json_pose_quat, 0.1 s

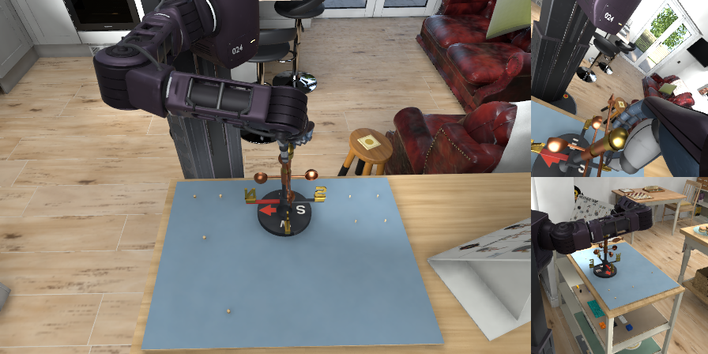R 439 -221 236, 0 0 -100, -39 92 0, 31, tips 12 17 104, 20 61 105, 6 61 105, -8 34 55, -18 33 50. Base. Camera 732 -639 721, -43 51 -74, 77 64 -1
{"arm": {"position": [0.439, -0.221, 0.236], "rotation": [0.002, -0.200, 0.980, 0.001], "gripper": 0.031, "thumb": [0.012, 0.017, 0.104], "index": [0.020, 0.061, 0.105], "middle": [0.006, 0.061, 0.105], "ring": [-0.008, 0.034, 0.055], "little": [-0.018, 0.033, 0.050]}, "base": [0.000, 0.000, 0.000]}

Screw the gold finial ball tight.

{"arm": {"rotation": [0.001, -0.199, 0.980, 0.001], "gripper": 0.023, "thumb": [0.013, 0.021, 0.104], "index": [0.020, 0.056, 0.105], "middle": [0.006, 0.057, 0.105], "little": [-0.018, 0.033, 0.049]}}
